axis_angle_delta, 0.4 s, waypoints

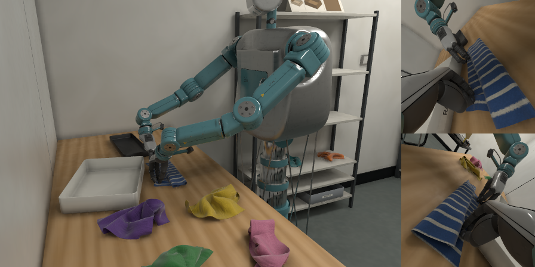R 524 -162 14, 4 0 -100, 7 100 1, 6, tips 16 39 122, 21 59 124, 4 62 124. L 539 5 13, 7 0 -100, -26 97 -2, 0, tips 16 -42 121, 21 -55 123, 4 -56 123. Base. Camera 800 1097 532, -36 -89 -29, -92 38 -2

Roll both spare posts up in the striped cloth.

right position: 0.1 0.3 -0.1; gripper: 0.0; thumb: 0.0 0.5 0.0; index: 0.0 -0.4 0.0; middle: 0.0 -0.5 0.0
left position: 0.1 -0.3 -0.1; rotation: 0.99 0.00 -0.11 0.1; thumb: 0.1 -1.4 -0.5; index: 0.0 1.1 -0.4; middle: 0.0 0.4 0.0
base: 0.0 0.0 0.0
